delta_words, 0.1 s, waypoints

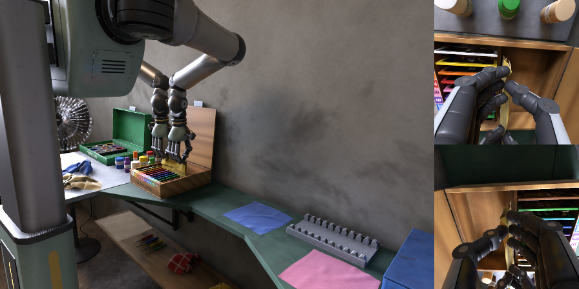R -138 337 1099, 5 100 6, -69 8 -72, 0, tips 0 -7 143, 23 9 145, 0 10 146, -23 6 145. L -224 342 1181, 5 100 5, 70 -7 71, 0, tips 0 7 143, 23 -5 145, 0 -10 147, -23 -3 145. Base. Camera 454, 1 24 97, 100 -2 0

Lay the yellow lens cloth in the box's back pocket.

R down 6 tipleft 1t500503499i500500500m500496499r500500500 L down 5 tipaway 0t500495498i500500500m500506498r500500500 B500500500
